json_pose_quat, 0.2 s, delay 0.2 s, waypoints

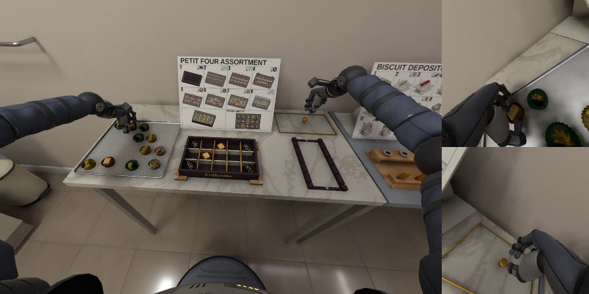R 741 -377 77, 1 0 -100, 100 -3 1, 14, tips 15 32 124, 24 62 125, 7 61 125, -10 40 66, -21 39 59. L 670 439 10, 0 0 -100, -100 -3 0, 25, tips 16 -18 107, 16 -74 108, 6 -44 74, -10 -41 66, -21 -39 60. Base. Head 2 48. Camera 129 3 490, 67 3 -74, 4 -100 0
{"right": {"position": [0.741, -0.377, 0.077], "rotation": [0.002, 0.718, 0.696, 0.002], "gripper": 0.014, "thumb": [0.015, 0.032, 0.124], "index": [0.024, 0.062, 0.125], "middle": [0.007, 0.061, 0.125], "ring": [-0.010, 0.040, 0.066], "little": [-0.021, 0.039, 0.059]}, "left": {"position": [0.670, 0.439, 0.010], "rotation": [0.001, -0.717, 0.697, -0.001], "gripper": 0.025, "thumb": [0.016, -0.018, 0.107], "index": [0.016, -0.074, 0.108], "middle": [0.006, -0.044, 0.074], "ring": [-0.010, -0.041, 0.066], "little": [-0.021, -0.039, 0.060]}, "base": [0.000, 0.000, 0.000], "head": [0.039, 0.837]}

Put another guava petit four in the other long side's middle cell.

{"right": {"rotation": [0.001, 0.716, 0.698, 0.002], "index": [0.024, 0.062, 0.126], "ring": [-0.010, 0.040, 0.065]}, "left": {"rotation": [0.001, -0.717, 0.697, 0.001], "gripper": 0.010, "thumb": [0.016, -0.022, 0.106], "index": [0.016, -0.070, 0.107], "middle": [0.006, -0.044, 0.069], "ring": [-0.010, -0.041, 0.061], "little": [-0.020, -0.039, 0.056]}, "head": [0.030, 0.845]}
